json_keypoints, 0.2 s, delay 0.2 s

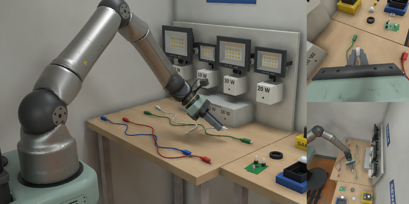R 671 7 61, 41 -63 -67, -84 -54 -1, 13. Base. Camera -291 -888 573, 57 76 -30, 79 -61 -4
{"arm": {"points": [622.0, 81.9, 140.5, 684.7, 15.6, 60.8, 656.9, -2.1, 60.5]}, "base": [0.0, 0.0, 0.000]}

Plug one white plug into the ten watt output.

{"arm": {"points": [623.6, 105.5, 138.4, 704.3, 66.4, 58.0, 693.3, 49.7, 57.5]}, "base": [0.0, 0.1, 0.000]}
